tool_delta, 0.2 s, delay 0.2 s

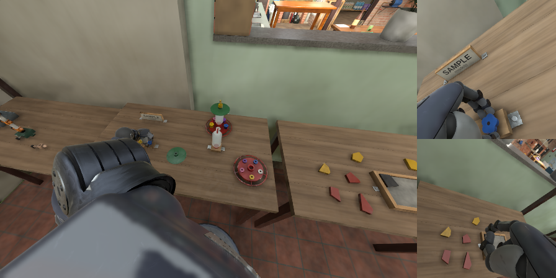R 534 264 113, 0 100 0, 66 0 75, 0, tips 33 78 94, 29 110 122, 5 40 64, -10 38 58, -22 37 54. L -356 671 498, 0 100 0, -1 0 -100, 26, tips 15 -26 125, 24 -66 126, 7 -67 125, -9 -40 66, -21 -39 60. Base. Head 41 52. Camera 1505, 0 79 62, 100 0 0

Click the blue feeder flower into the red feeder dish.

R500500500t500500500i500500500m500500500r500500500l501500501 L500500500500500500481t504466486i497517494m499516493r500500497l501500497 B500500500 E499500
